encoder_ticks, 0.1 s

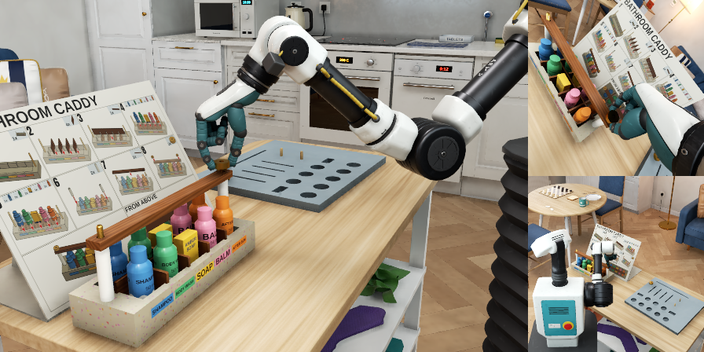R joints 46 -3 90 -10 -95 9, 633 -250 160, 0 2 -100, 98 -21 0, 9, tips 8 30 125, 23 62 126, 7 45 69, -10 42 61, -21 41 56. Torso joints 294. Base. Camera 772 625 429, -22 -92 -32, -97 24 -1
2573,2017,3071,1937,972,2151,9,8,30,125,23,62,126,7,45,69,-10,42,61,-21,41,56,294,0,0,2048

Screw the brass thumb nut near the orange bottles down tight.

2573,2017,3072,1936,971,2151,0,19,41,121,18,50,122,7,45,69,-10,42,61,-21,41,56,294,0,0,2048
